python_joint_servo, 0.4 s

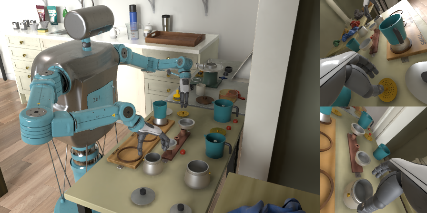R joints 99 57 -96 120 70 -49 25, 496 -161 95, 1 -1 -100, 71 71 0, 83, tips 15 -2 124, 24 95 125, 7 95 125. L joints 20 62 -3 113 90 -77 -33, 435 323 70, -6 -4 -100, -54 84 0, 29, tips 15 -25 124, 23 -69 125, 6 -69 125. Torso joints 218. Base. Camera 937 -996 740, -39 81 -44, 90 43 -2
right.servo_j([1.733, 0.998, -1.675, 2.096, 1.216, -0.857, 0.428])
right.gripper.move(0.083)
right.move_thumb(0.015, -0.002, 0.124)
right.move_index(0.024, 0.095, 0.125)
right.move_middle(0.007, 0.095, 0.125)
left.servo_j([0.347, 1.087, -0.046, 1.977, 1.573, -1.338, -0.576])
left.gripper.move(0.029)
left.move_thumb(0.015, -0.025, 0.124)
left.move_index(0.023, -0.069, 0.125)
left.move_middle(0.006, -0.069, 0.125)
torso.move(0.218)
base.move(0.000, 0.000, 0.000)

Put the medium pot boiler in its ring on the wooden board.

right.servo_j([1.733, 0.997, -1.675, 2.096, 1.215, -0.858, 0.429])
right.gripper.move(0.082)
right.move_index(0.024, 0.096, 0.125)
left.servo_j([0.283, 1.085, -0.024, 1.982, 1.539, -1.293, -0.672])
left.move_middle(0.006, -0.068, 0.125)
